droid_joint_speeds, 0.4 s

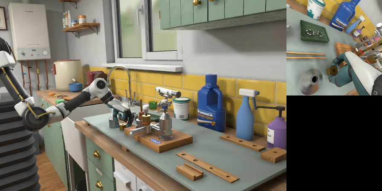R joints 12 22 99 -3 -84 43, 478 -419 65, 0 0 -100, 73 -69 0, 29, tips 15 25 124, 24 68 125, 6 68 125, -10 40 62, -21 39 56. Torso joints 455. Base. Camera -172 -1388 416, 62 76 -18, 77 -64 -4

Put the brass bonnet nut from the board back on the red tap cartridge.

[0.14, 0.11, 0.26, 0.10, -0.38, 0.16, 0.86, 0.000, 0.000, 0.000, 0.000, 0.000, 0.000, 0.000, 0.000, 0.000, 0.000, 0.000, -0.008, 0.000, 0.003, -0.006, 0.000, 0.000, 0.000, 0.000]
